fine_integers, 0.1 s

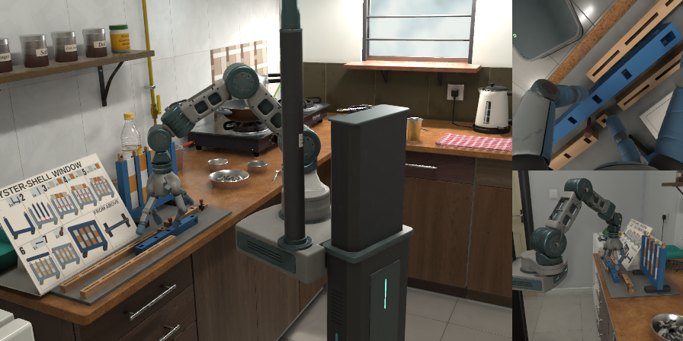R 401 253 888, 0 0 -100, 94 34 0, 42, tips 0 -30 157, 125 0 137, 0 31 157, -127 0 135. Base. Camera -1014 1099 1548, 73 -62 -30, -66 -75 -4
40101,25346,88766,18002,25692,-6,4176,0,-3024,15734,12500,0,13657,0,3052,15706,-12662,0,13533,0,0,0

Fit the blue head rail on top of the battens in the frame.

39955,25374,88356,18162,25682,28,4192,0,-3043,15741,12602,0,13556,0,3122,15699,-12663,0,13529,1,1,4
